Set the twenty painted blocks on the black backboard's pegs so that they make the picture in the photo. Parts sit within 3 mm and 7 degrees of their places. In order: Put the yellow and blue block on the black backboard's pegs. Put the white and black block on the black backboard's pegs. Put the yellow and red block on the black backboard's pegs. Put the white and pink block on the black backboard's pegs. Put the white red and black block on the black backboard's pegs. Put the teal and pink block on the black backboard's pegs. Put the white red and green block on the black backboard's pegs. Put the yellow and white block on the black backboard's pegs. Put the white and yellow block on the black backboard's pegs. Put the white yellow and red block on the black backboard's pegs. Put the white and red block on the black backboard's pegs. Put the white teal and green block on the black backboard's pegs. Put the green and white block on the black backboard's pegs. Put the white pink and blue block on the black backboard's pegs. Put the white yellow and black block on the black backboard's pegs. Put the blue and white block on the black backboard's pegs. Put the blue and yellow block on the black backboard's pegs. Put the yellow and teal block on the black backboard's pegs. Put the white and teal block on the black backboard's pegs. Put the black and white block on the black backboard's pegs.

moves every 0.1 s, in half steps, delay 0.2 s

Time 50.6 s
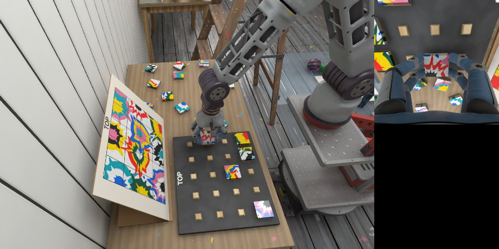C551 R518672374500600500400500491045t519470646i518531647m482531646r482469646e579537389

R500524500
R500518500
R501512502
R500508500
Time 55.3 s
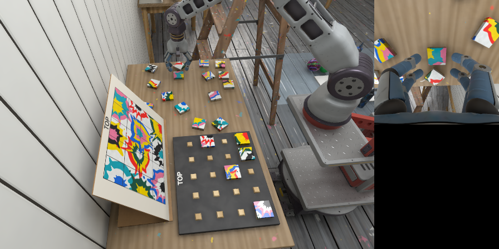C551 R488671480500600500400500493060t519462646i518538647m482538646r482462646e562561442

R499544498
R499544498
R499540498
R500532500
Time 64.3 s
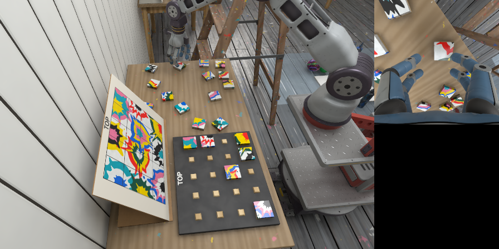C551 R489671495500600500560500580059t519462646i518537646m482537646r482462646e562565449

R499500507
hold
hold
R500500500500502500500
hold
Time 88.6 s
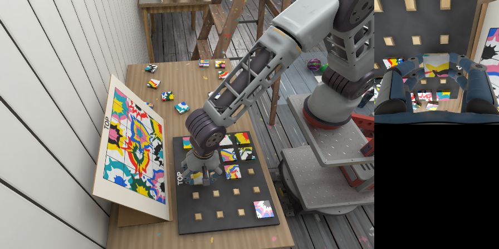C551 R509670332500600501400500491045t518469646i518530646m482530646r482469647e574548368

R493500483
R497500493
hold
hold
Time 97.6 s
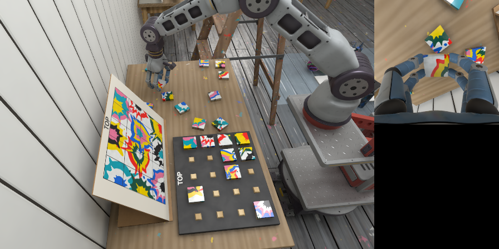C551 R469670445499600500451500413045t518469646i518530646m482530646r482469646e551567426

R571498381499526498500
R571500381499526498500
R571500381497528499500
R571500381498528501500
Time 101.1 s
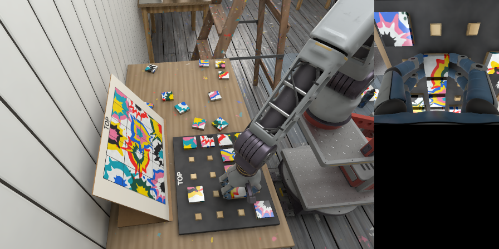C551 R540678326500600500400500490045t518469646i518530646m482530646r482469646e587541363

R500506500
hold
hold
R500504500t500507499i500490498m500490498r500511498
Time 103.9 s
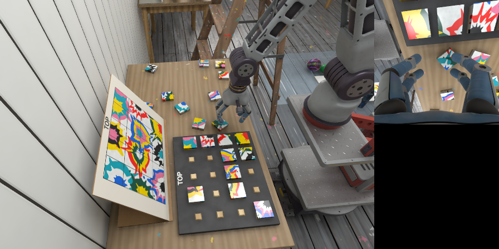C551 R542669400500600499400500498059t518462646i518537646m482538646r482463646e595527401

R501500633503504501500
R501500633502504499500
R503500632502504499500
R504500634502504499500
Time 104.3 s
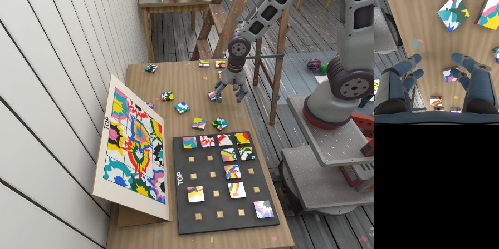C551 R543669427500600499400500501059t518462646i518537646m482538646r482463646e596527413

R504500634
R501504631504504499500
R502506624
R502508607502504499500
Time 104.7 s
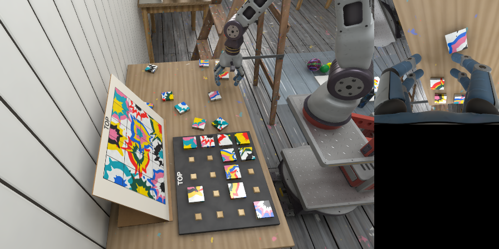C551 R545669454500600499400500503059t518462646i518537646m482538646r482463646e595530426

R501508590
R499508563
R501506540
R501502519
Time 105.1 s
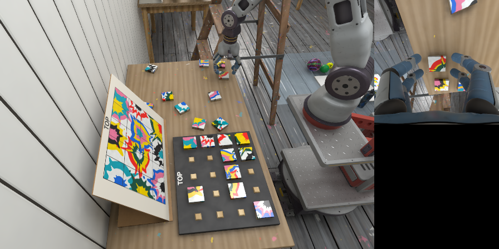C551 R545671475500600499400500505059t518462646i518537646m482538646r482463646e593534437

hold
R498500501
hold
hold
hold
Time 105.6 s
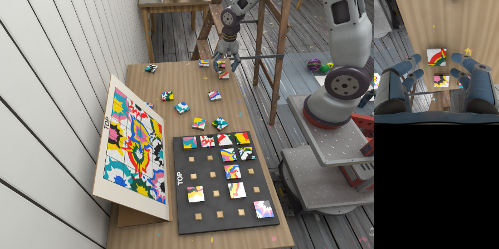C551 R545671478500600500400500505059t518462646i518537646m482538646r482463646e593535440

hold
R500514500
R501528502
R501542502
R501542502501500502500
R500540500
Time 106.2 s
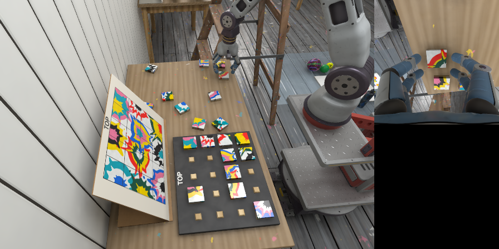C551 R545675479501600500400501505059t518462646i518537646m482538646r482463646e591537441

R500530500
R500520500
hold
R500502500
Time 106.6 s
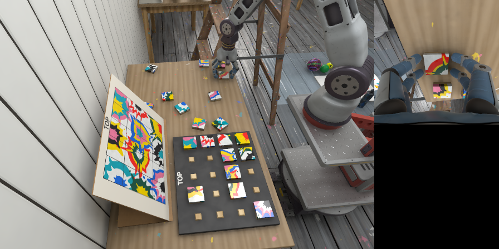C551 R545682479500600500400500505059t518462646i518537646m482538646r482463646e587540445

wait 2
R500502500t500503500i500497500m500497500r500503500
Rt500507500i500493500m500493500r500507500
R500504500t500510500i500490500m500490500r500510500
R500500500t500511500i500489500m500489500r500511500
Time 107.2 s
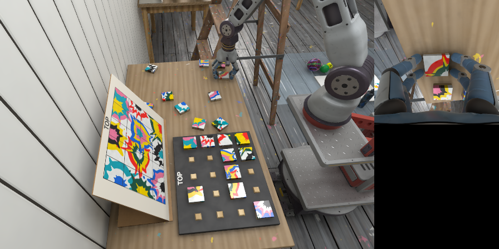C551 R545683479500600500400500505056t518464646i518536646m482536646r482464646e587541445

R500490500t500501500i500497500m500498500r500502500
R500476500t500505498i500492498m500492498r500507498
R500462494500502500500t500509497i500485496m500486496r500513496
R499454486500504500500t500510497i500485496m500486496r500515496
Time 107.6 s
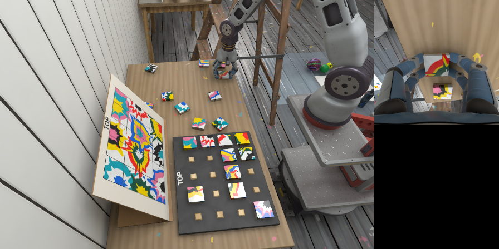C551 R545682479500600500400500505047t518469647i518532647m482532647r482469647e587541445

R496456463500510500500
R492460441500516500500m500487497r500514497
R486470411500522500500
R484478390500528500500
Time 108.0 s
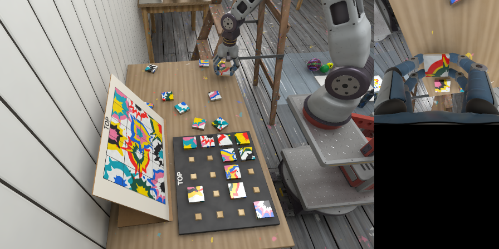C551 R545673474500600500401500510045t518469646i518530646m482530646r482469646e591536440

R483488376497532499500
R482494369498534501500
R481498366498536501500
R483498365498536501500
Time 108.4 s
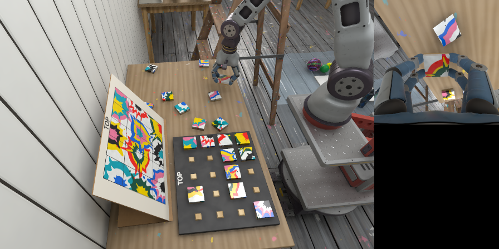C551 R541669451500600500405500530045t518469646i518530646m482530646r482469646e593531427

R482500367497536499500
R481500366498536501500
R479502366498536501500
R481500366496534501500
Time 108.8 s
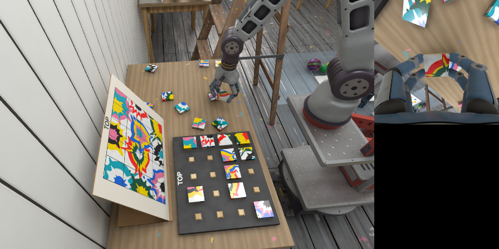C551 R537669424500600501415500553045t518469646i518530646m482530646r482469646e592529414

R481502366496534500500
R481500366497536499500
R479500366497536499500
R481500366498536501500
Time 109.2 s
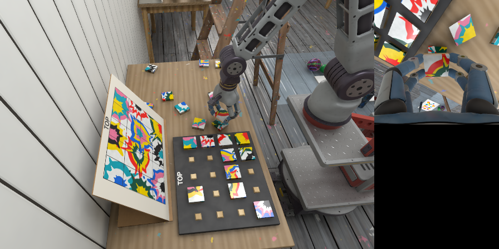C551 R534669396500600501431500572045t518469646i518530646m482530646r482469646e591529402

R481500366498534501500
R481500366498534501500
R479500366498536501500
R481502366497536499500
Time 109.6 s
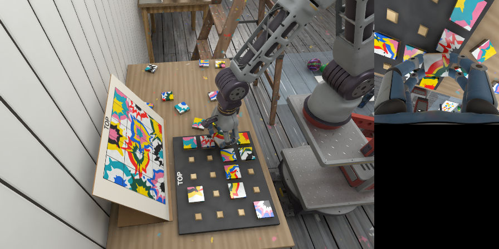C551 R530669369500600501451499587045t518469646i518530646m482530646r482469646e588532389

R481502370497534499500
R483502376498532501500
R485504392498528501500
R488506410498524501500
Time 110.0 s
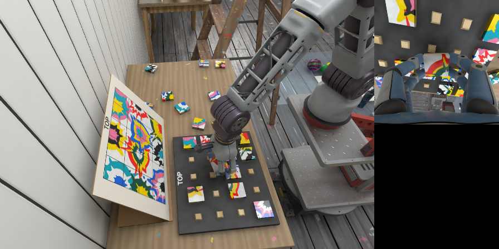C551 R525669342500600501474499597045t518469646i518530646m482530646r482469646e584538375

R491504439498518501500
R495502461498510501500
R497500482498504501500
R497502493
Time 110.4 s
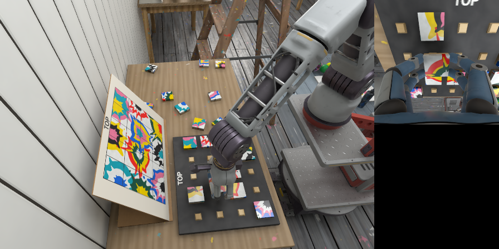C551 R523670326500600501489499599045t518469646i518530646m482530646r482469646e581543366

hold
hold
hold
hold
hold
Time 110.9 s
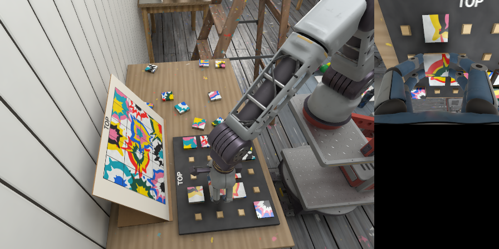C551 R523670324500600500490500600045t518469646i518530646m482530646r482469646e581544364

R500510500
R500520500
R503528501
R503528501
R500526500
R500522500
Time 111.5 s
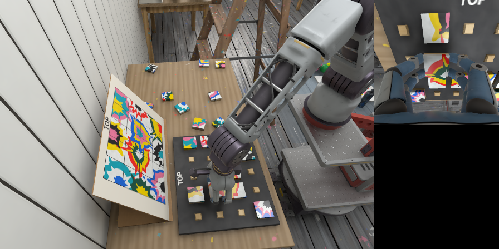C551 R523674324500600500490500600045t518469646i518530646m482530646r482469646e580545363

R500516500
R500512500
R500508500
R500506500
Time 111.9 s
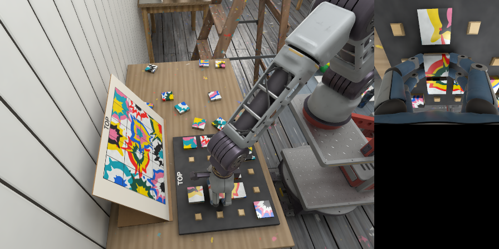C551 R523678324500600500490500600045t518469646i518530646m482530646r482469646e578547362

R500504500
hold
hold
Rt500507499i500490498m500490498r500511498
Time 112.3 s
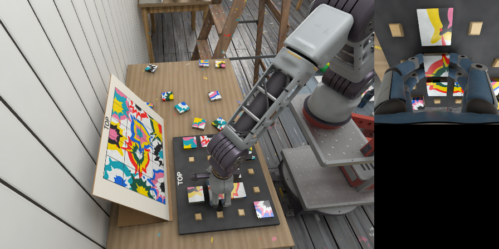C551 R523680324500600500490500600045t518469646i518530646m482530646r482469646e577548362

R500504500t500502500i500496500m500497500r500504500
Rt500499500i500501500m500501500r500499500
R500502500
R501500502t500499500i500501500r500499500
R501496502i500501500m500501500
R500486500t500497500i500503500m500503500r500497500
R500476500t500494500i500506500m500505500r500495500
R501468504500502500500t500495500m500505500r500495500
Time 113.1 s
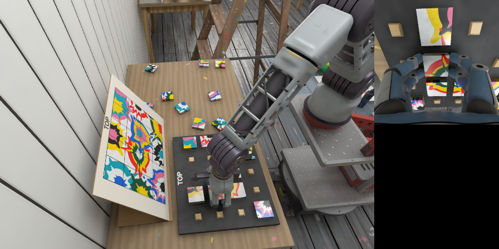C551 R523679324500600500490500600049t518467647i518532647m482532646r482467647e577548362

R503468512499506498500t500498500r500497500
R504470531499512498500
R505474552500520500500
R511480577500528500500
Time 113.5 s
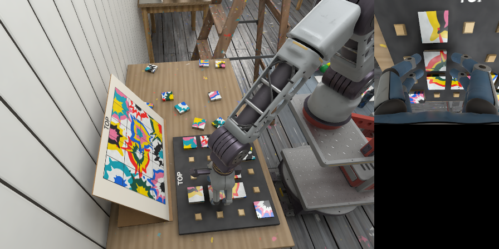C551 R523674325500600500492500600060t518462647i518537647m482537646r482462646e580545364

R514486595500536500500
R516492610500540500500
R515496614502542499500
R516500616502544499500
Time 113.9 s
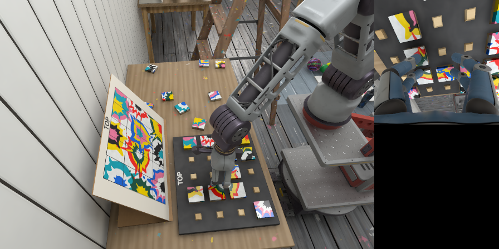C551 R525669340500600500511500599060t518462647i518538647m482537646r482462646e583539373

R516500616502544499500
R517500618500542500500
R516500616500542500500
R517502614502542499500
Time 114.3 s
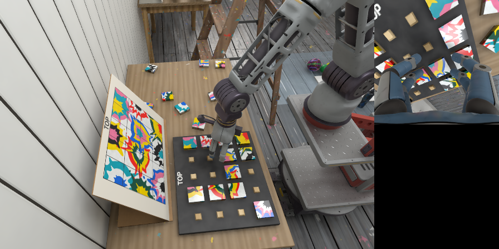C551 R529669363500600500541500591060t518462647i518538647m482537646r482462646e587534385

R515506608502540499500
R514508594502536499500
R511510577502530499500
R509508555502520499500
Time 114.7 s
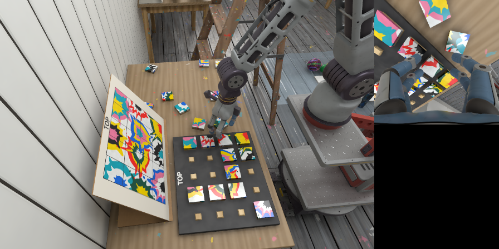C551 R532669386500600499565500576060t518462647i518538647m482537646r482462646e589531396

R505506535502512499500
R502502516
hold
R499500503501500502500
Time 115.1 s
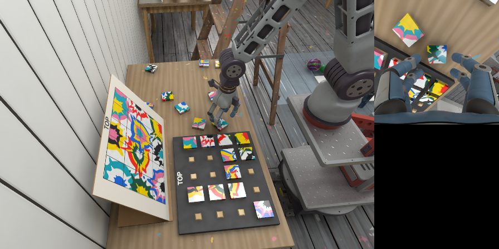C551 R534671399500600500577500564060t518462647i518538647m482537646r482462646e589530402

hold
R500500500
hold
hold
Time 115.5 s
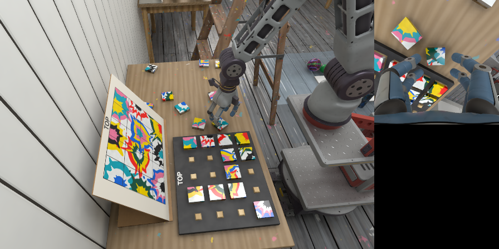C551 R534671400500600500577500564060t518462647i518538647m482537646r482462646e589530402

hold
R497514499
R496528500
R496540500
R497542499
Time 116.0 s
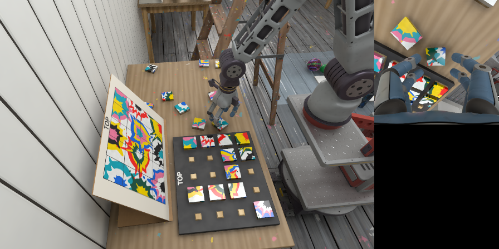C551 R534673400500600500577500564060t518462647i518538647m482537646r482462646e588531402

R498540501
R500530500
R500518500
R500510500
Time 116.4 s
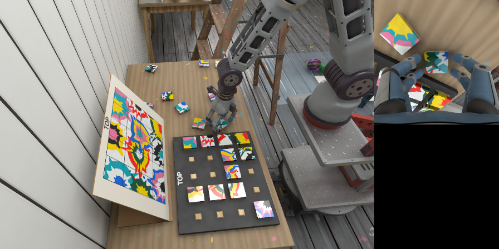C551 R533681400500600500577500564060t518462647i518538647m482537646r482462646e581535401

hold
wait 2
R500502500t500503500i500497500m500497500r500503500
Rt500507500i500493500m500493500r500507500
R500502500t500510500i500490500m500490500r500510500
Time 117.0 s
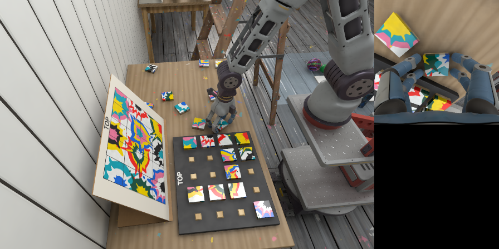C551 R533683400500600500577500564060t518462647i518538647m482537646r482462646e579536401

Rt500511500i500489500m500489500r500511500
R500490500t500501500i500497500m500498500r500502500
R499476498t500505498i500492498m500492498r500507498
R500462494500496500500t500509497i500486496m500486496r500513496
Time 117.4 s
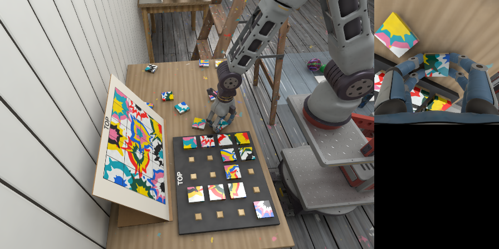C551 R533683400500600500577500564046t518469647i518532647m482531647r482469647e579536401

R499456487499490498500t500510497i500485496m500486496r500515496
R497456467499474498500
R495462444500456500500m500487497
R493472417500436500500
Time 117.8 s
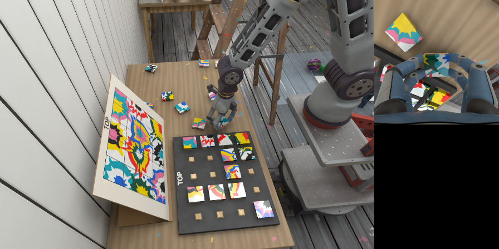C551 R533676398500600500575500566045t518469646i518531647m482530646r482469646e584533401

R490480399500420500500
R488488384500410500500
R491492379500404500500
R490496377500402500500
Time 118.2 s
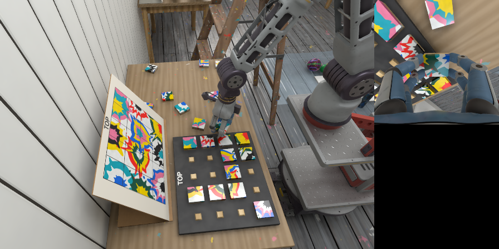C551 R532670383500600500542500591045t518469646i518531647m482530646r482469646e588531394

R490500377498402501500
R489500375498402501500
R489500375498404501500
R489500375500404500500
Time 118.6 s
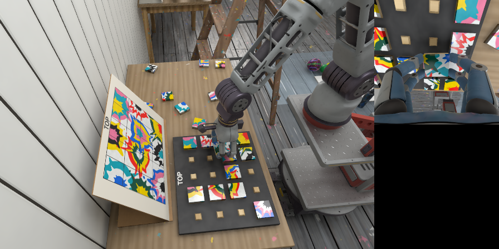C551 R529669358500600501474499597045t518469646i518531646m482530646r482469646e587534382

R490500377500404500500
R489502380499404498500
R489502386497408499500
R490506400498420501500
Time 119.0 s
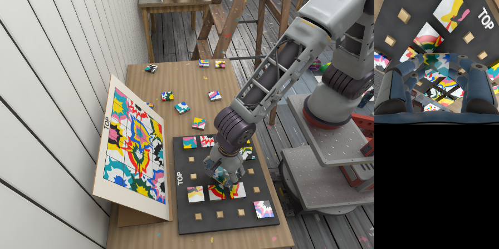C551 R527669333500600501419499558045t518469646i518531646m482530646r482469646e584540369

R493504419498436501500
R494504442498454501500
R497502465498470501500
R500502483500486500500
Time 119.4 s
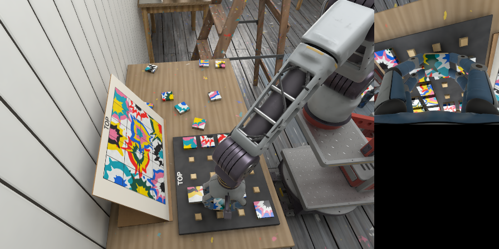C551 R525670312500600500400500505045t518469646i518531646m482530646r482469646e582547358

R500502494500496500500
hold
hold
hold
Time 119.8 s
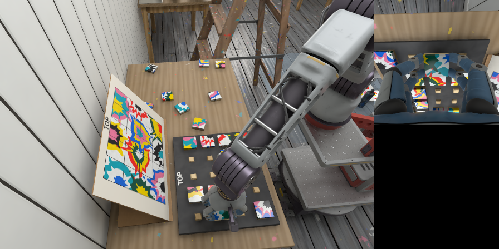C551 R525671307500600500400500491045t518469646i518531646m482530646r482469646e581549355

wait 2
R500510500
R498520501
R499528503
R499530503500498500500
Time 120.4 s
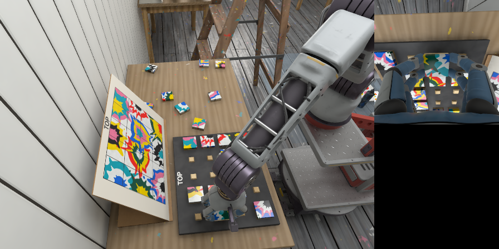C551 R525672307500600500400500491045t518469646i518530646m482530646r482469646e581549355

R501528502
R500522500
R500514500
R500512500
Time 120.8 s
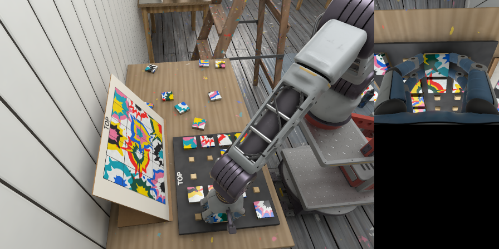C551 R524678307500600500400500490045t518469646i518531646m482530646r482469646e579552354

R500508500
R500506500
hold
hold
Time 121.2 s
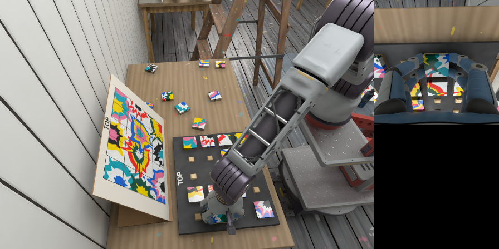C551 R524680307500600500400500490045t518470646i518531646m482530646r482469646e578553353

R500504500t500505499i500493499m500493499r500507499
Rt500500501i500499500m500499500r500500501
Rt500499500i500501500m500501500r500499500
hold
R500502500t500500499i500501500m500501500r500499500
R500498500t500499500i500501500m500501500
R500488500t500495500i500505500m500505500r500495500
R501476502t500494500i500506500m500505500r500494500
R498468505t500496500
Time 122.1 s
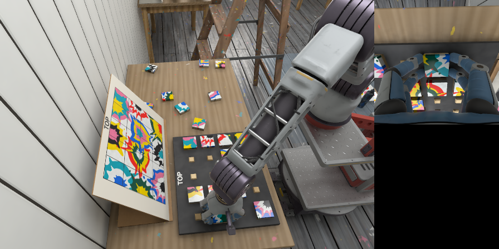C551 R524679307500600500400500490050t518467646i518533647m482533646r482467647e578553353

R495466515i500502500r500498500
R488470535
R480474558
R471480583
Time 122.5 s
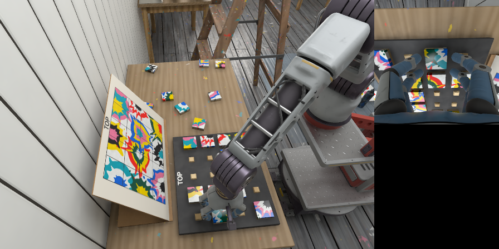C551 R524673309500600500400500490060t518462646i518538647m482537646r482462646e580550355

R463486603500498500500
R457492618
R455496624
R453498626503498501500
